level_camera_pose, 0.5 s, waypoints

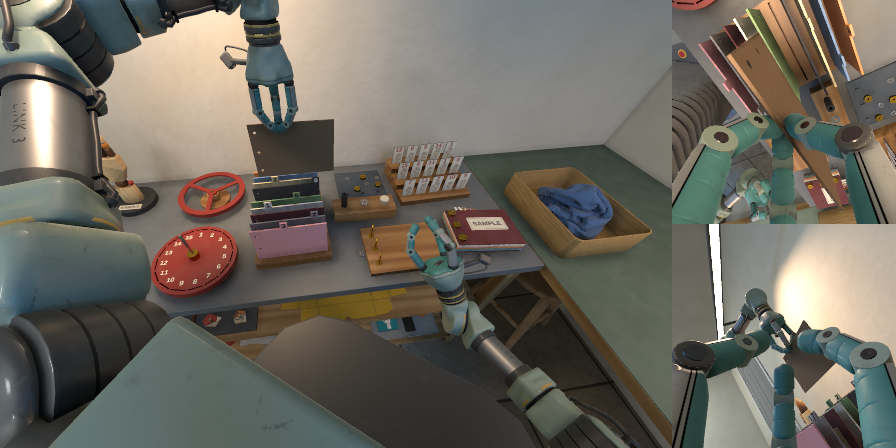R 195 422 365, -40 -73 55, -34 68 65, 26, tips 0 -21 147, 18 10 146, -18 10 146. L -125 278 533, 0 100 -4, -17 4 98, 0, tips 0 8 146, 5 -4 145, -5 -4 145. Base. Head 28 48. Camera 623, 0 75 66, 100 0 0
R549606341460427555466568565026t500500500i500500500m500500500 L469570383500600496483504598000t500500500i500500500m500500500 B500500500 E500500

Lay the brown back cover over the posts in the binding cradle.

L491570368508593463473538589036t500473481i469520469m531519469 E495500
